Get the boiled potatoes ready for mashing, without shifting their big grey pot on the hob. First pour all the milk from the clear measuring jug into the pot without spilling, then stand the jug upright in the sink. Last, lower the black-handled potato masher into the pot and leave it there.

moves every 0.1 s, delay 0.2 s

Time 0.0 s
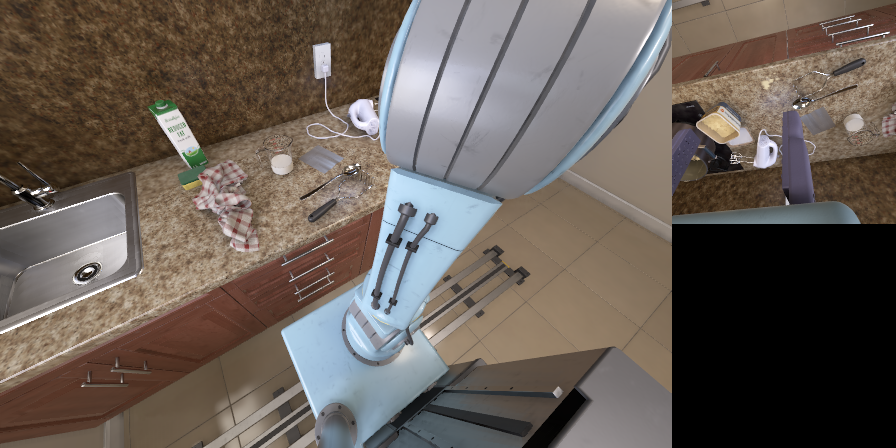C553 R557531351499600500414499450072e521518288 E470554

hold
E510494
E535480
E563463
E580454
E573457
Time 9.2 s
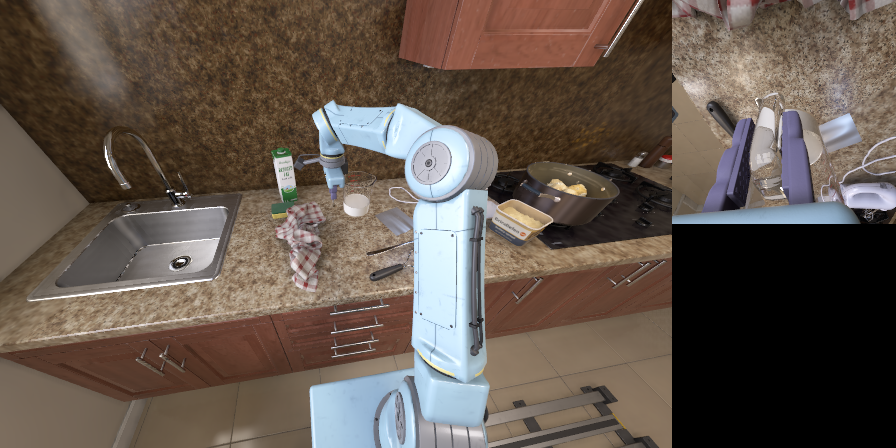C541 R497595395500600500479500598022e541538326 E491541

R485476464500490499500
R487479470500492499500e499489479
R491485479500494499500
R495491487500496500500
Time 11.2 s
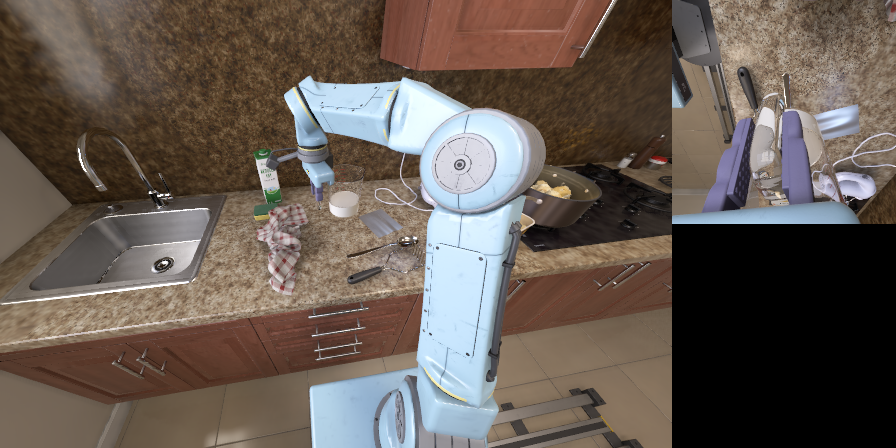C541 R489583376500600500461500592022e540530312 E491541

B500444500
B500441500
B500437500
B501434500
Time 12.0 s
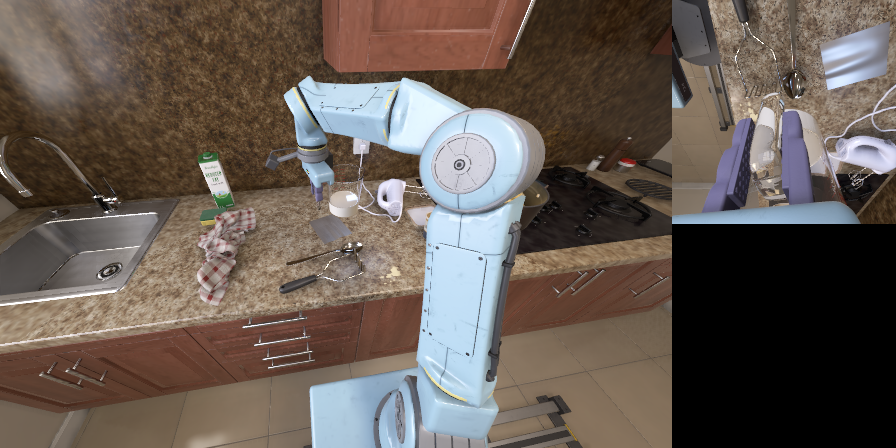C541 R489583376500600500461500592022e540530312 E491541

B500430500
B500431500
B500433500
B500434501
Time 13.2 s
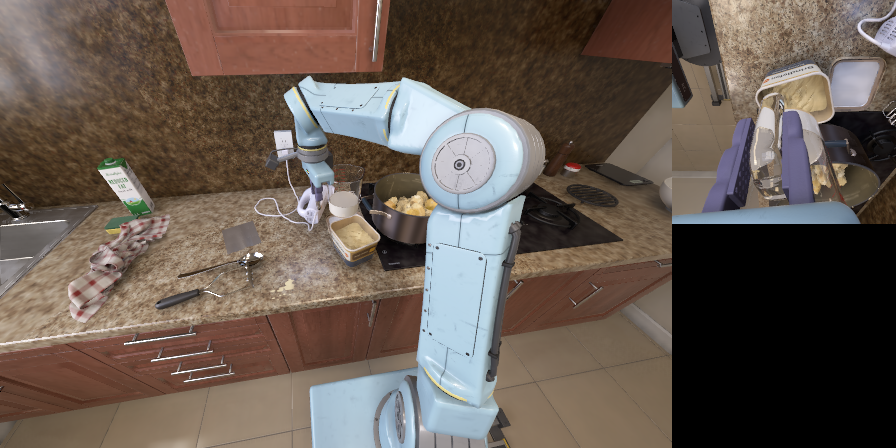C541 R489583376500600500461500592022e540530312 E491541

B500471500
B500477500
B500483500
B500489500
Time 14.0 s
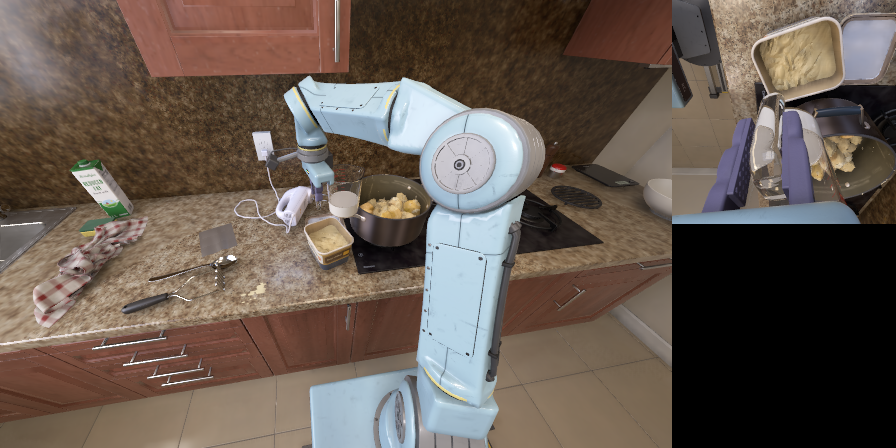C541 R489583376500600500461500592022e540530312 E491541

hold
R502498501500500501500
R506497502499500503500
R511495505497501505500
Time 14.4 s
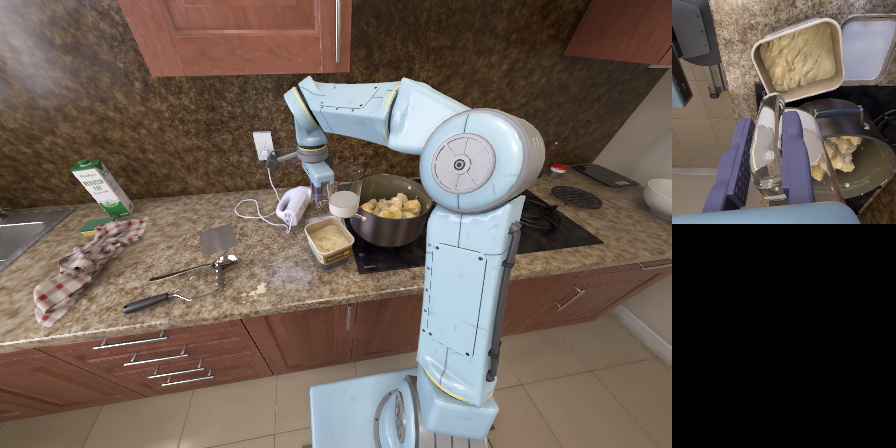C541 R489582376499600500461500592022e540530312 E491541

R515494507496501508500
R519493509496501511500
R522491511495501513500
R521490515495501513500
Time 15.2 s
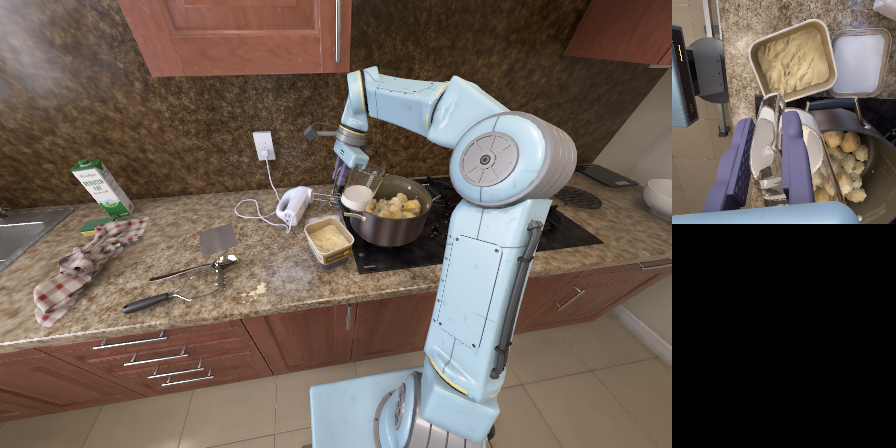C541 R504576387465593486464500593022e553534319 E491541

R510492528494501514500e516525533
R508494523494500514500
R508496517495501514500
R507496509495501514500
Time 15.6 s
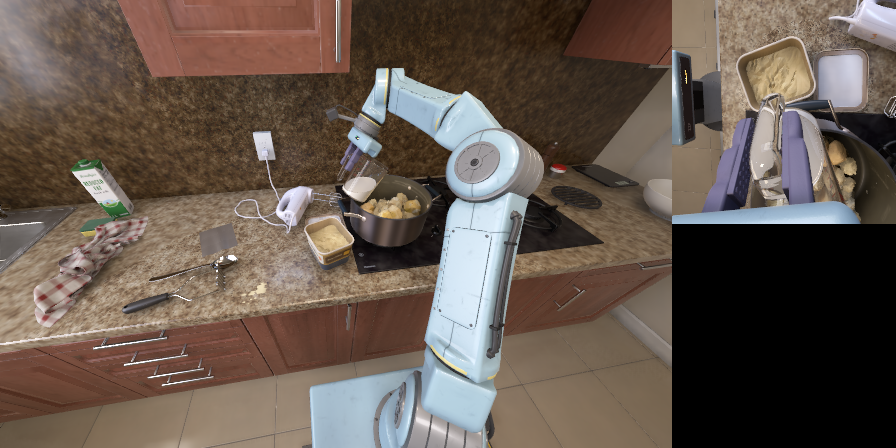C541 R508573399445581480466500594022e560544332 E491541

R507496504495500513500
R506497503496500512500
R506497502496500511500
R506498501496500510500
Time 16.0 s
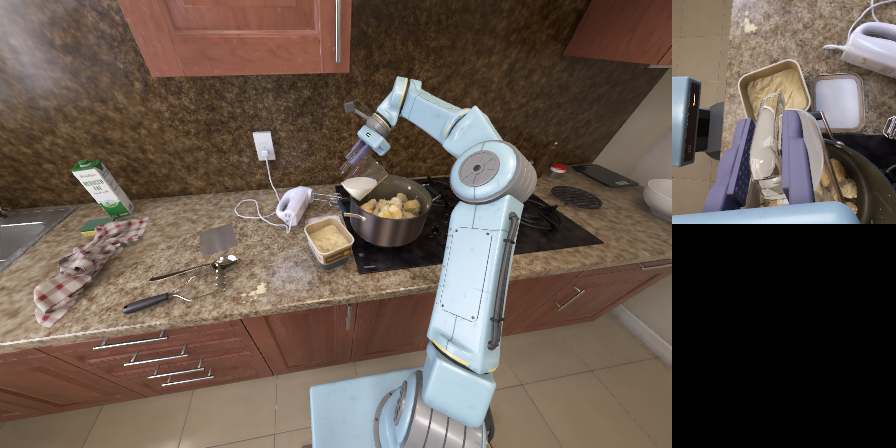C541 R511572402429566475467500594022e566550337 E491541

R506498502497500508500
R505498501497500508500
R506499502497500508500
R507499502497500508500
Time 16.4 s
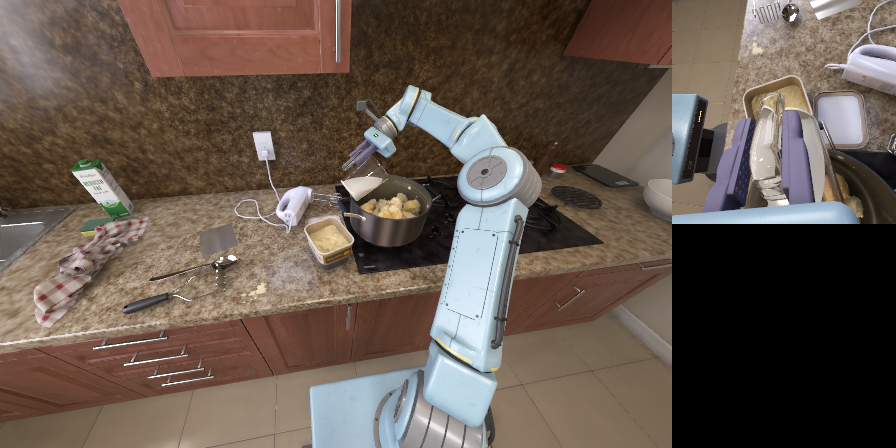C541 R514571403421554472467500594022e571553338 E491541

R506499502497500508500
R506500502497500508500
R506500502497500508500
R507500502497500508500
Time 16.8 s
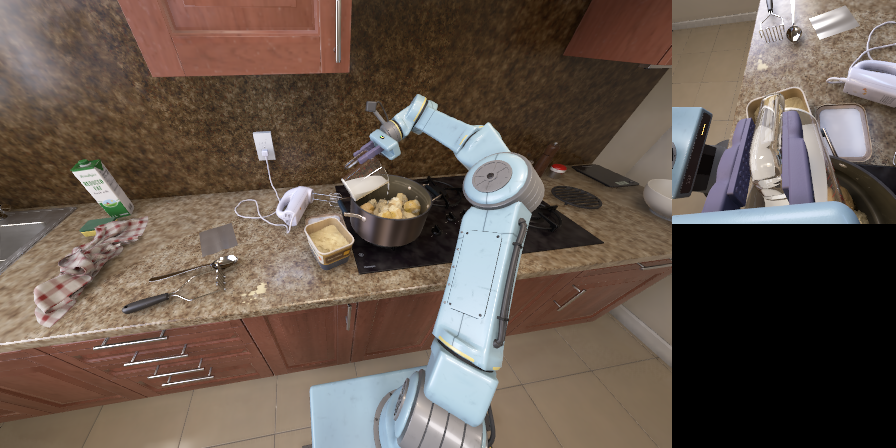C541 R516571404415543470467500594022e575556340 E491541

R507500502497500508500
R508500502497500508500
R507500503497499508500
R507500503497499508500
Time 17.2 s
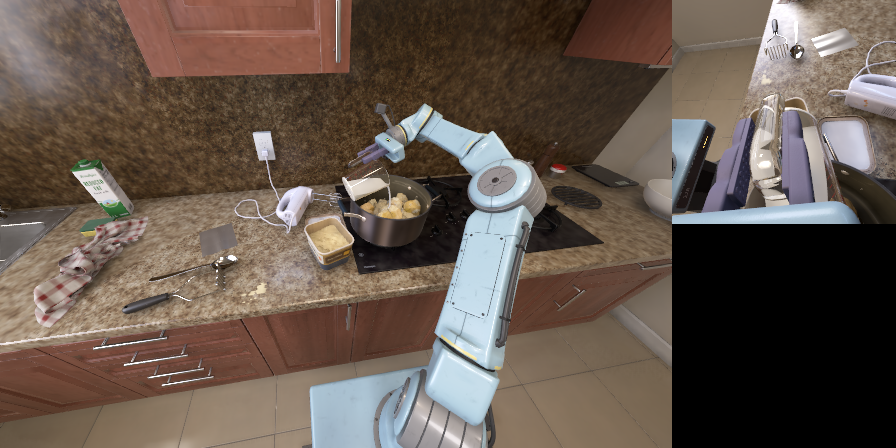C541 R519571405410530469467500594022e579560341 E491541

R508500503497500508500e511513504
R509498502497500508500
R509498503497500508500
R507497503497500508500
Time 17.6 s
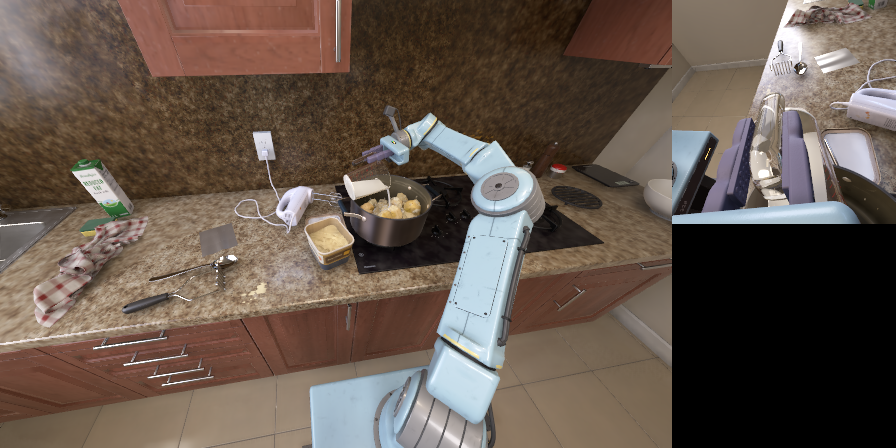C541 R523571407407518467466500594022e583565343 E491541

R508496503496500508500
R509495503496500508500
R510495504497500509500
R512495504497500510500
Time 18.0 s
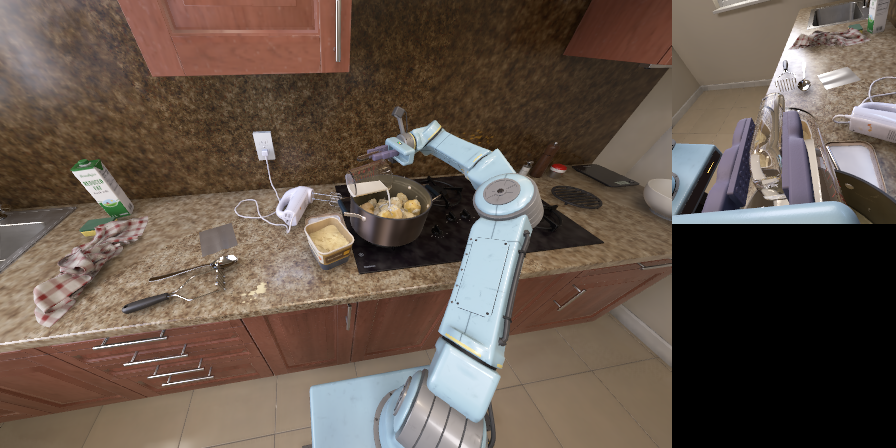C541 R526569408406505466466500594022e586569344 E491541

R513495504496500511500
R513495505495500512500
R513496505495500512500
R514497505496500512500
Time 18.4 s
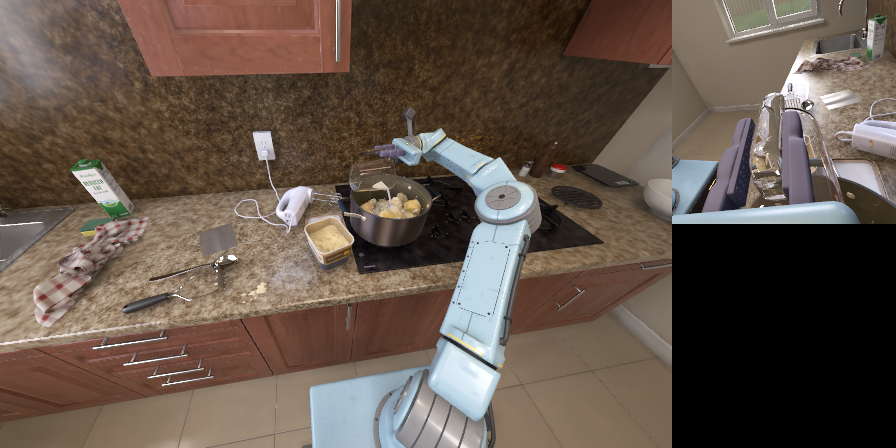C541 R532567410407487467466500594022e590574346 E491541

R515497505496500512500
R512498505496500511500
R510499504497500509500
R507499502498500506500
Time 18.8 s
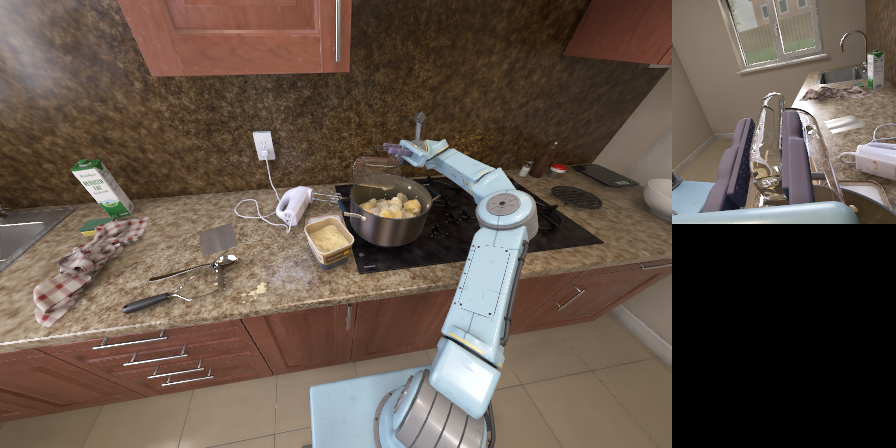C541 R538566412410469468466500594022e593580347 E491541

R505499501498500504500
hold
hold
hold
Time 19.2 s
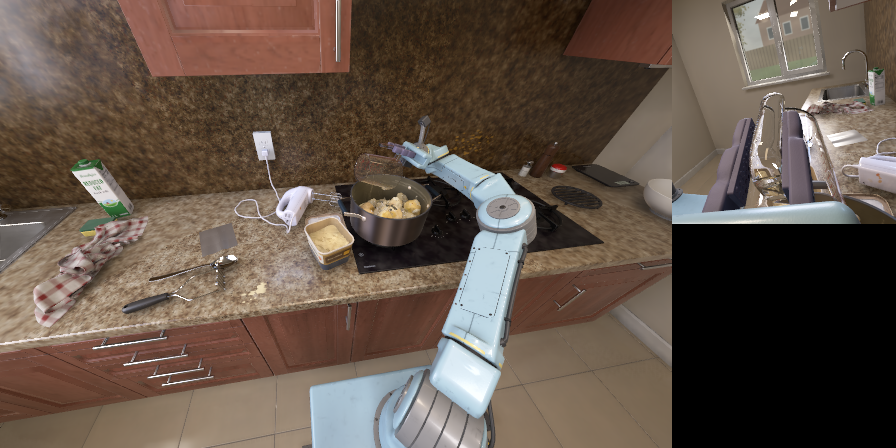C541 R540566413413463469466500594022e594582348 E491541

R500499500500500501500
hold
R500500500
hold
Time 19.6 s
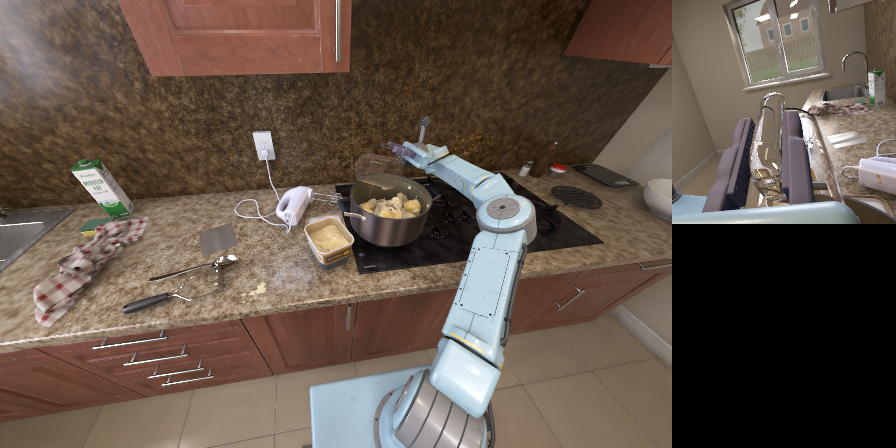C541 R540566413413462469466500594022e594583348 E491541

hold
hold
hold
hold
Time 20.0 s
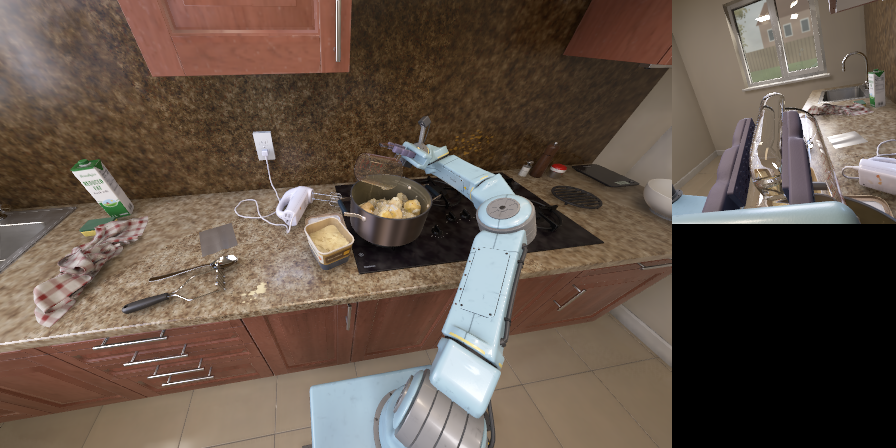C541 R540566413413462469466500594022e594583348 E491541

hold
hold
hold
hold
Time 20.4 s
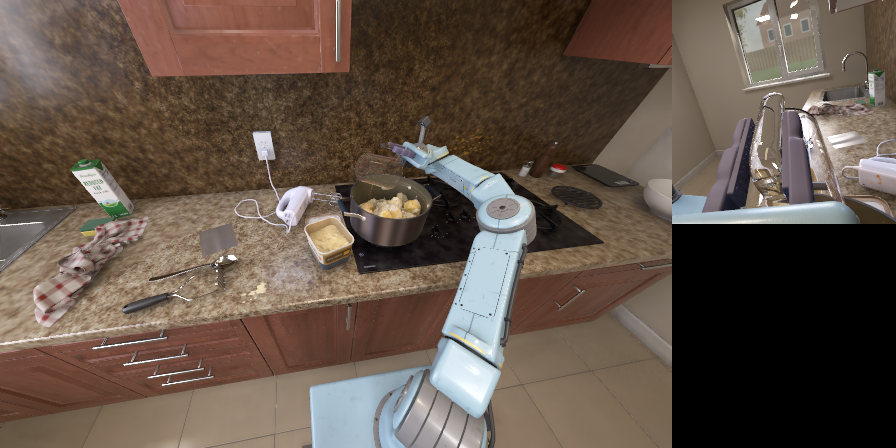C541 R540566413413462469466500594022e594583348 E491541

hold
hold
hold
hold
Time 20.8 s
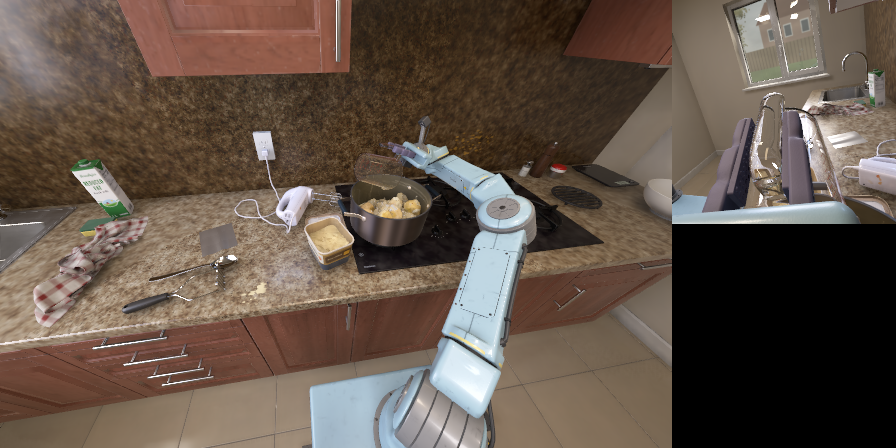C541 R540566413413462469466500594022e594583348 E491541

hold
hold
hold
hold
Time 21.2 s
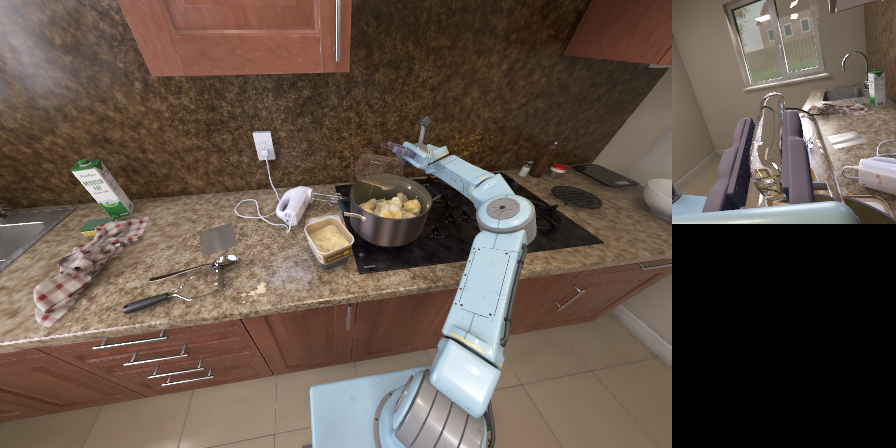C541 R540566413413462469466500594022e594583348 E491541

hold
hold
hold
hold
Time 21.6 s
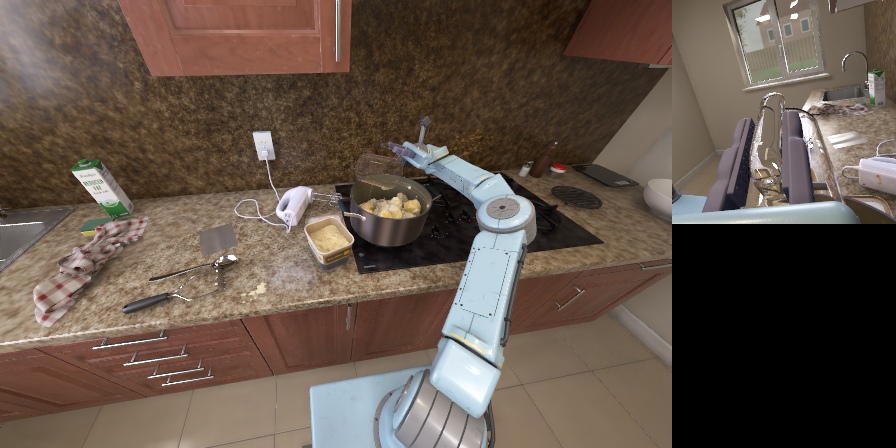C541 R540566413413462469466500594022e594583348 E491541

hold
hold
hold
hold
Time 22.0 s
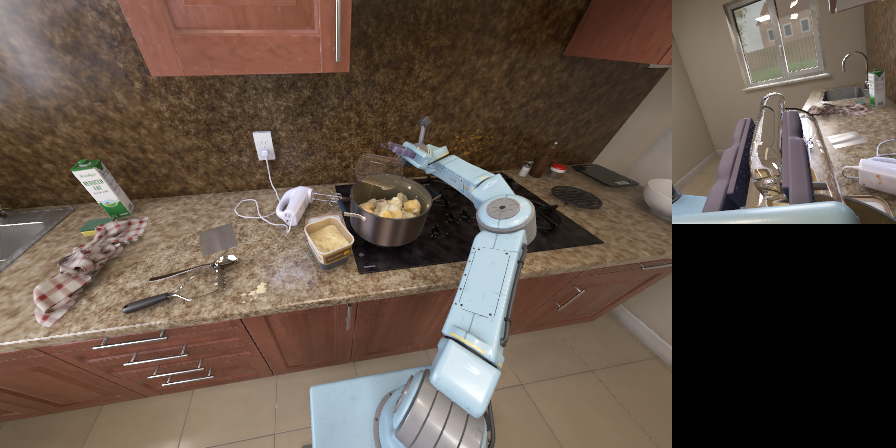C541 R540566413413462469466500594022e594583348 E491541

hold
hold
hold
hold
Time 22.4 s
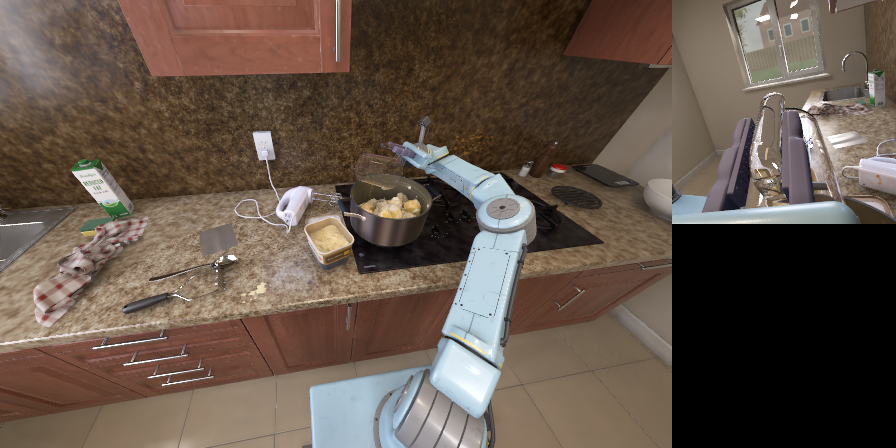C541 R540566413413462469466500594022e594583348 E491541

hold
hold
hold
hold
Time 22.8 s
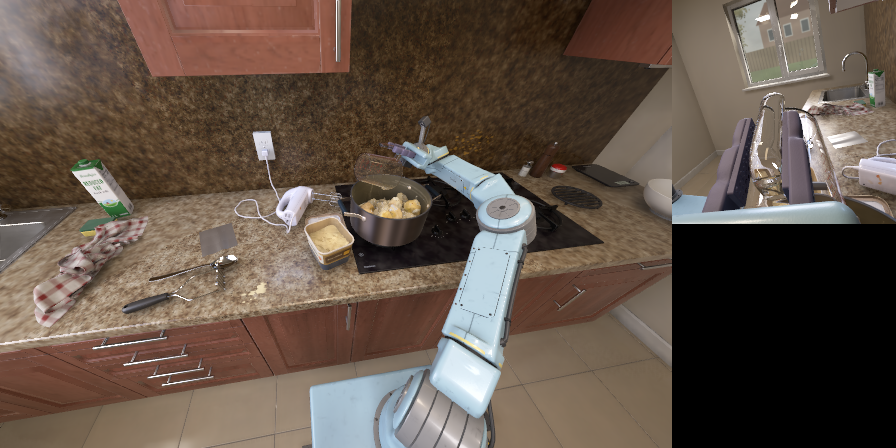C541 R540566413413462469466500594022e594583348 E491541

hold
hold
hold
hold
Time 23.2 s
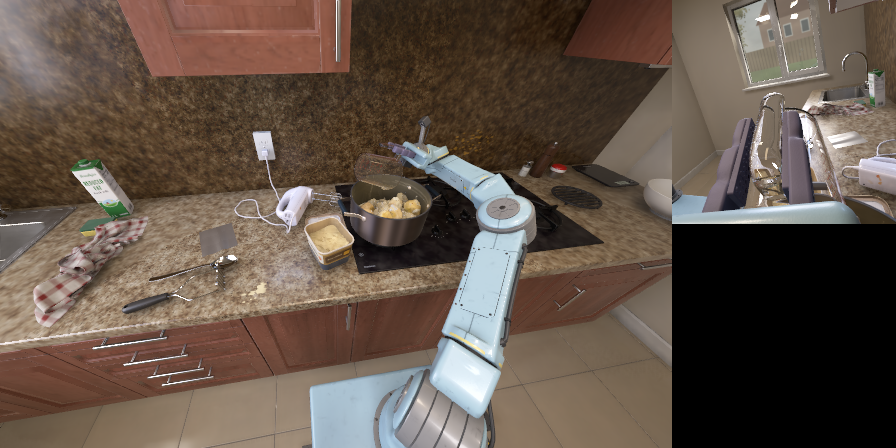C541 R540566413413462469466500594022e594583348 E491541

hold
hold
hold
hold
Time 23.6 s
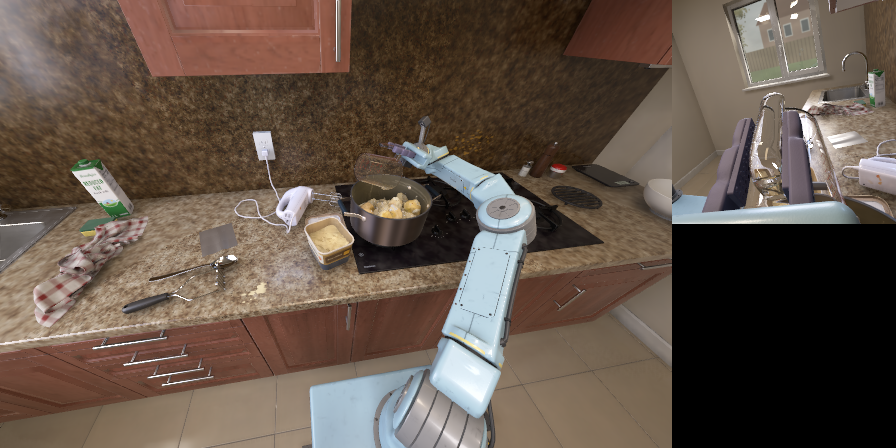C541 R540566413413462469466500594022e594583348 E491541

hold
hold
hold
hold
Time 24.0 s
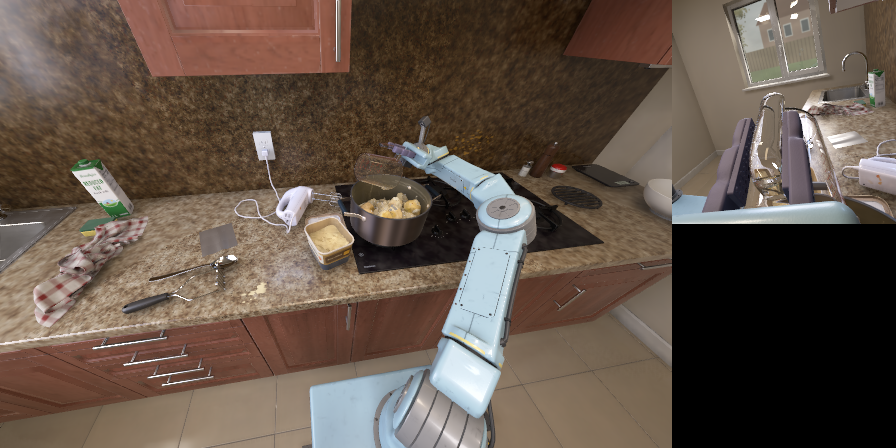C541 R540566413413462469466500594022e594583348 E491541

hold
hold
hold
hold
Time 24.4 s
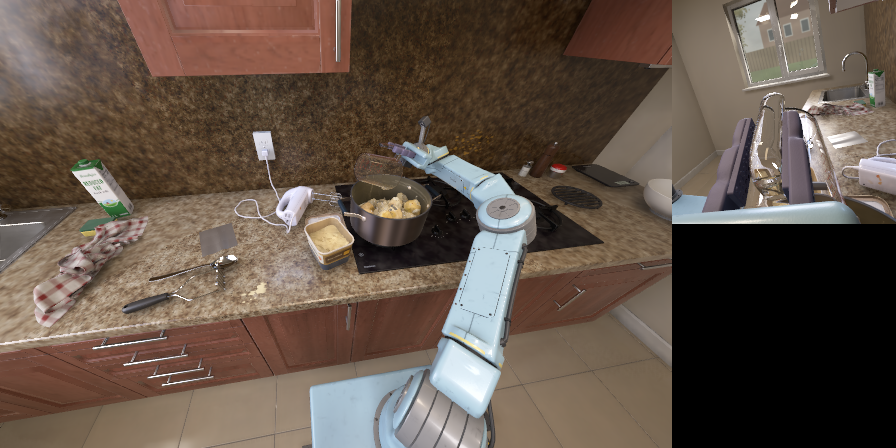C541 R540566413413462469466500594022e594583348 E491541

hold
hold
hold
hold
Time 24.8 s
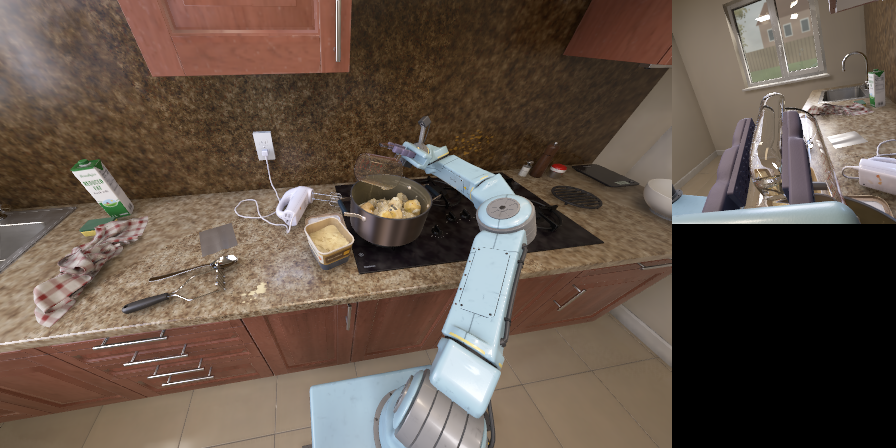C541 R540566413413462469466500594022e594583348 E491541

hold
hold
hold
hold
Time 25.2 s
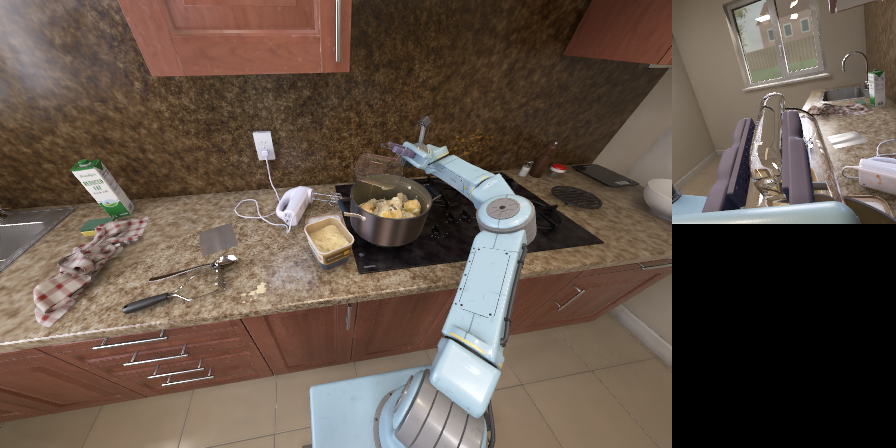C541 R540566413413462469466500594022e594583348 E491541

hold
hold
hold
hold
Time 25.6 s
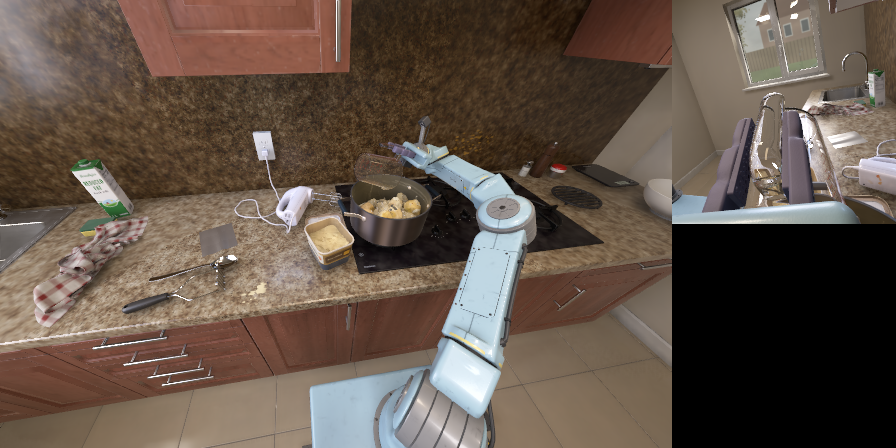C541 R540566413413462469466500594022e594583348 E491541

hold
hold
hold
hold
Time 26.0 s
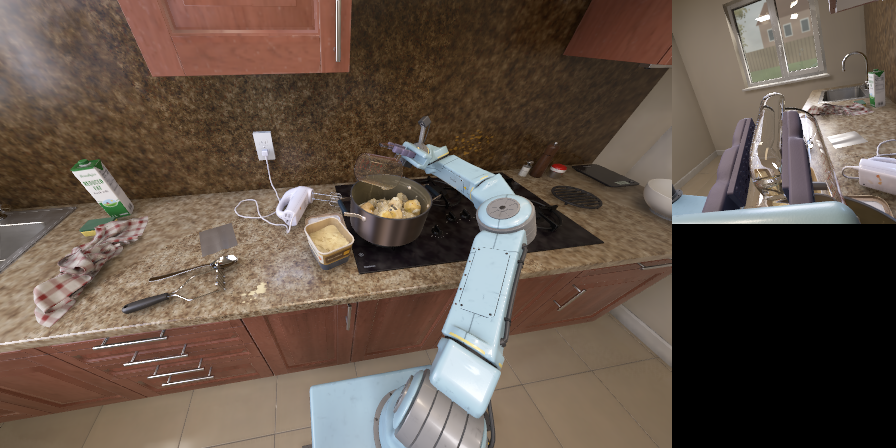C541 R540566413413462469466500594022e594583348 E491541

hold
hold
hold
hold
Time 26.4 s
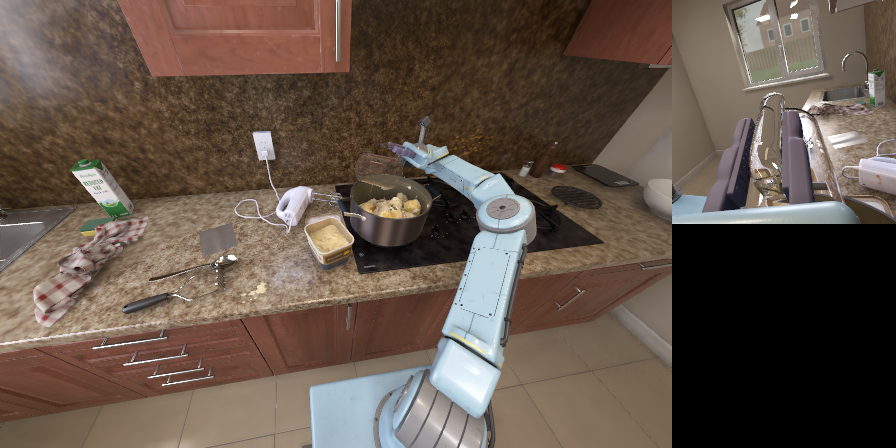C541 R540566413413462469466500594022e594583348 E491541

hold
hold
hold
hold
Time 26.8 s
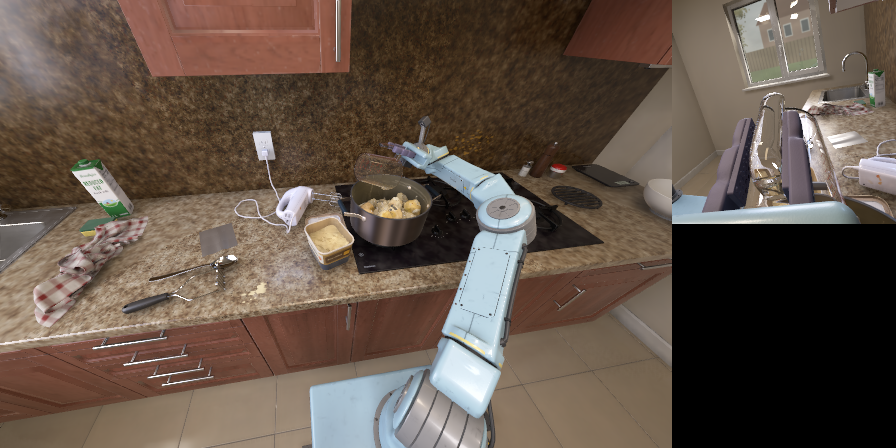C541 R540566413413462469466500594022e594583348 E491541

hold
hold
hold
hold
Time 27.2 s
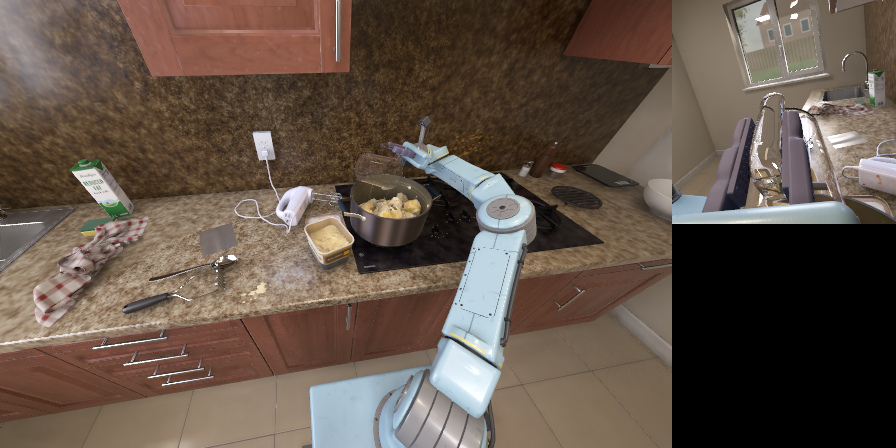C541 R540566413413462469466500594022e594583348 E491541

hold
hold
R498500499500500498500
R495500498501500496500
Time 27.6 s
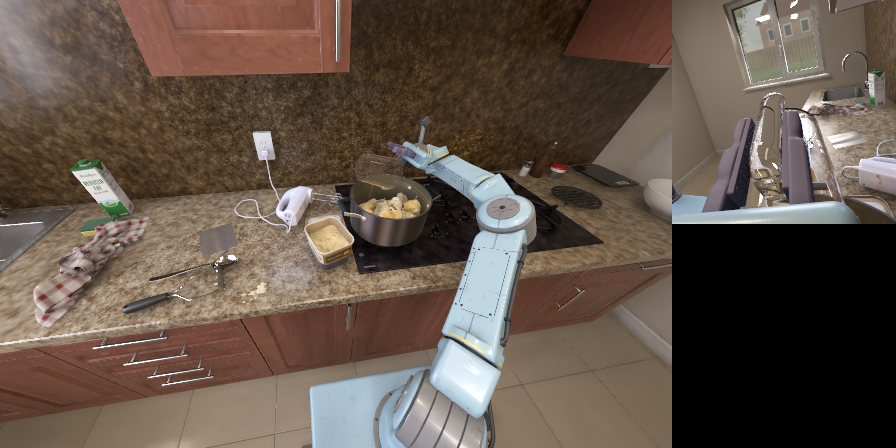C541 R540566413413462469466500594022e594583348 E491541

R490500497503500493500
R486501496504500490500
R483502494505500487500
R481504493505500485500
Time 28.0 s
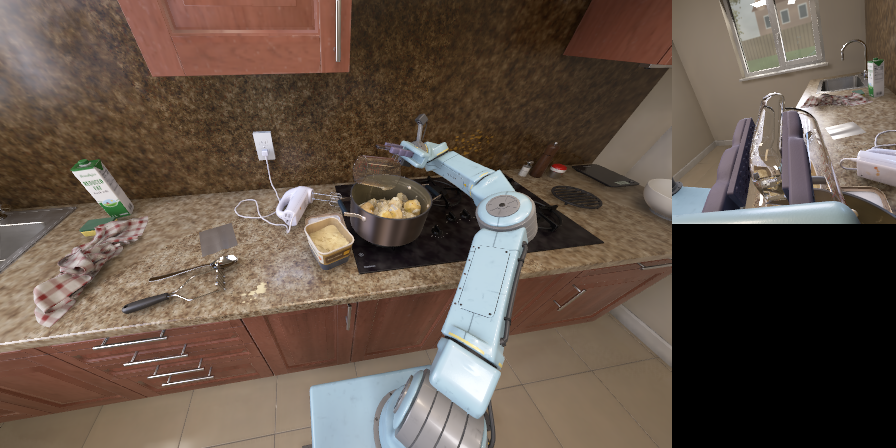C541 R536566412409473468466500594022e592579347 E491541

R481505493506500483500
R481505493506500483500
R482504493506500483500e489482494
R482504494506500484500
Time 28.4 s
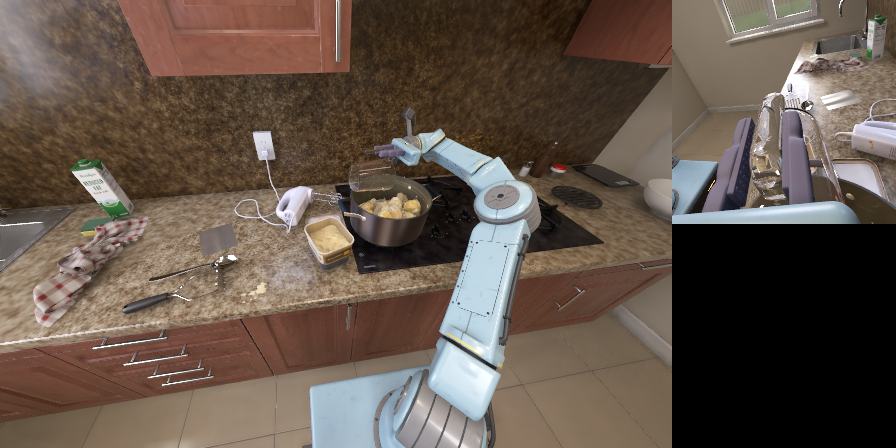C541 R528568409406499466466500594022e587570345 E491541

R483501494506500484500
R484500494506500484500
R484499494506500484500
R486500495506500484500
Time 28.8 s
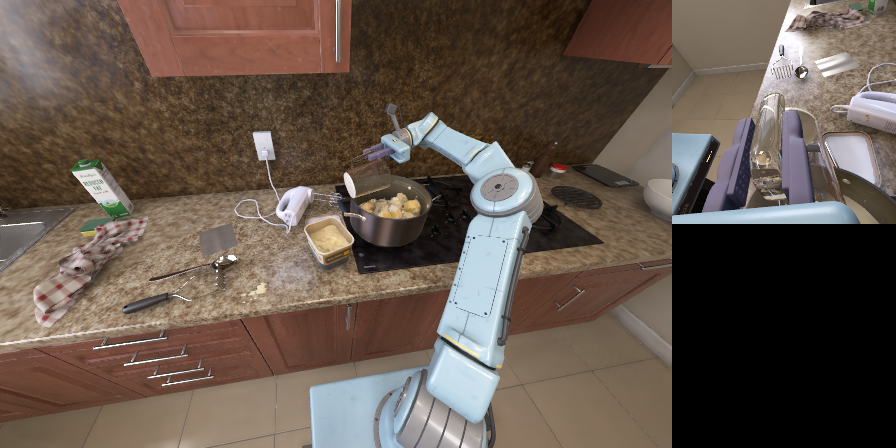C541 R520569406409525467466500594022e580562342 E491541

R486499494506500483500
R488500493506500483500
R490502491507499484500
R492504489508497485500
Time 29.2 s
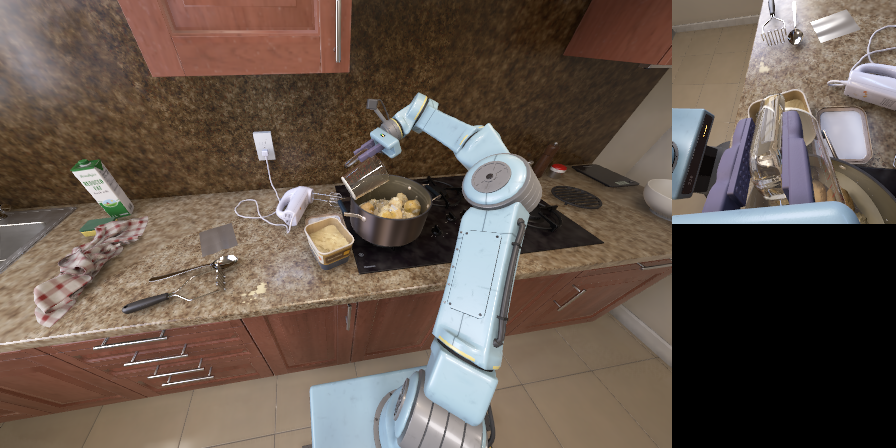C541 R514570403419550471466500594022e572554339 E491541

R493506485508496485500
R495508483508495485500
R496509482508495485500
R496509482508495485500
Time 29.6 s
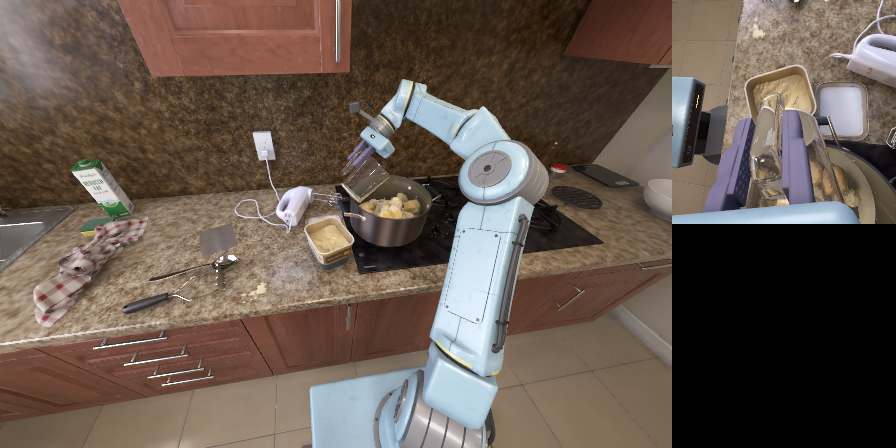C541 R511572397434571474460497592022e566546332 E491541

R496509481508494485500e490483480
R497509482508494486500e490484480
R497508483509494486500e487484478
R497508482509494485500e485484477
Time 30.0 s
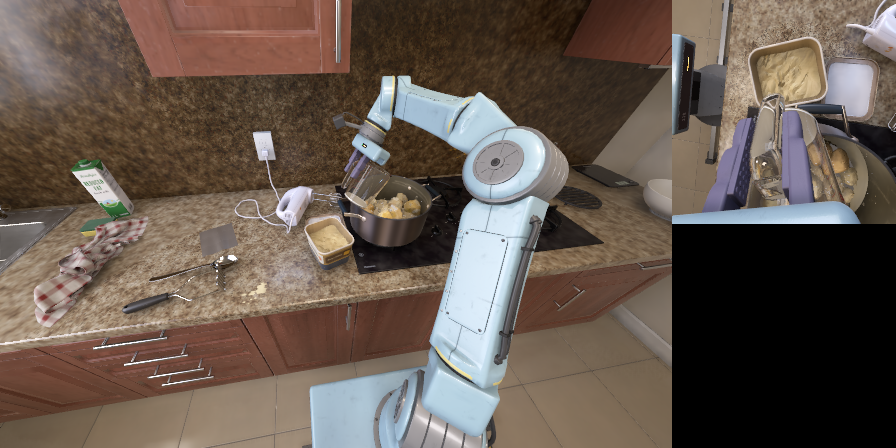C541 R510577389453586479452496588022e561538324 E491541

R496508482508495485500e485485477
R497508482508495485500e485486477
R497507482508495485500
R497506483508494486500
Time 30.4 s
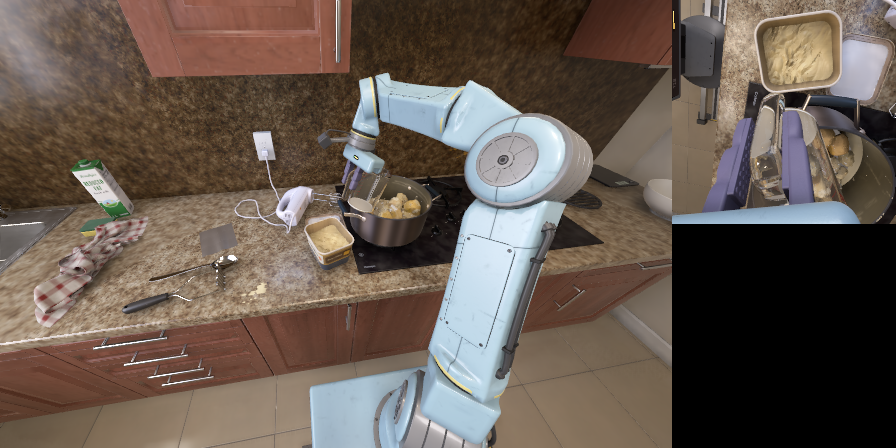C541 R508581381476596487444497583022e555531313 E491541

R497506485508495487500
R498505488507496489500
R498503491504497493500
R499502495502499496500
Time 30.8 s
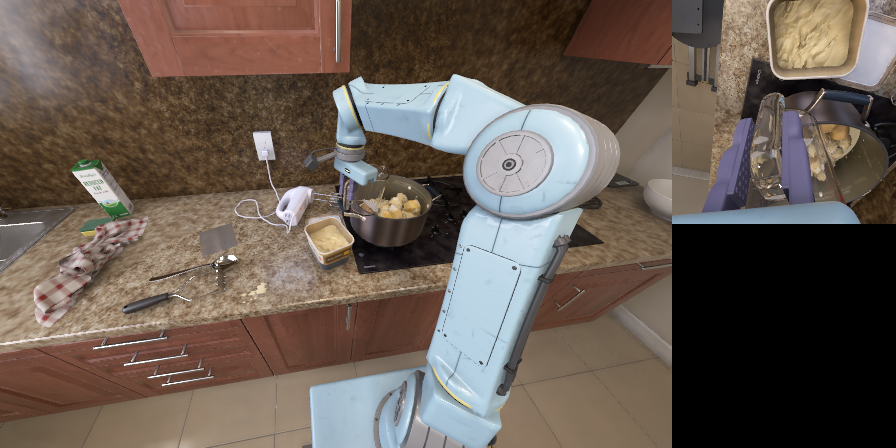C541 R507583375495600498437499578022e549527305 E491541

R500501498501500497500
hold
hold
hold
